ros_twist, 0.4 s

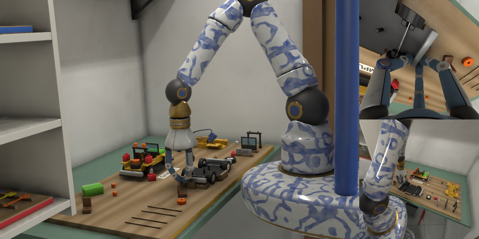R 396 94 47, 1 0 -100, 2 100 0, 12, tips 0 -23 146, 8 5 147, -8 5 146. Base. Camera -203 1212 471, 46 -86 -20, -89 -46 -6

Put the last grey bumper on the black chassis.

twist: {linear: {x: 0.000, y: 0.000, z: 0.000}, angular: {x: 0.00, y: 0.00, z: 0.00}}
gripper: {position: 0.044}
thumb: {thumb_x: 0.000, thumb_y: -0.011, thumb_z: 0.000}
index: {index_x: 0.044, index_y: 0.026, index_z: -0.003}
middle: {middle_x: -0.033, middle_y: 0.018, middle_z: 0.000}
cmd_vel: {linear: {x: 0.000, y: 0.000}, angular: {z: 0.000}}
